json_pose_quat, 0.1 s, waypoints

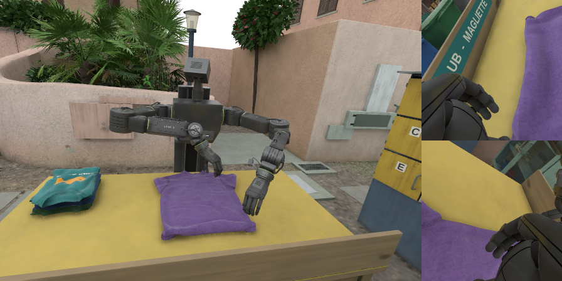R 425 41 900, 1 0 -100, 58 82 1, 35, tips 12 15 104, 18 63 105, 4 63 105, -10 64 102, -23 65 92. L 648 135 870, 0 -1 -100, -65 76 -1, 31, tips 13 -18 104, 17 -61 105, 3 -61 105, -11 -62 102, -23 -63 92. Base. Camera 1220 -166 1329, -92 22 -32, 21 98 7
{"right": {"position": [0.425, 0.041, 0.900], "rotation": [0.004, 0.302, 0.953, 0.001], "gripper": 0.035, "thumb": [0.012, 0.015, 0.104], "index": [0.018, 0.063, 0.105], "middle": [0.004, 0.063, 0.105], "ring": [-0.010, 0.064, 0.102], "little": [-0.023, 0.065, 0.092]}, "left": {"position": [0.648, 0.135, 0.870], "rotation": [0.002, 0.345, -0.938, 0.004], "gripper": 0.031, "thumb": [0.013, -0.018, 0.104], "index": [0.017, -0.061, 0.105], "middle": [0.003, -0.061, 0.105], "ring": [-0.011, -0.062, 0.102], "little": [-0.023, -0.063, 0.092]}, "base": [0.000, 0.000, 0.000]}

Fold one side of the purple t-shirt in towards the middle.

{"right": {"position": [0.362, 0.100, 0.891], "rotation": [0.000, 0.240, 0.971, 0.005], "gripper": 0.036, "thumb": [0.012, 0.014, 0.104], "middle": [0.003, 0.063, 0.105]}, "left": {"position": [0.645, 0.132, 0.868], "rotation": [-0.001, 0.302, -0.953, 0.006], "thumb": [0.013, -0.017, 0.104], "middle": [0.003, -0.060, 0.105]}}
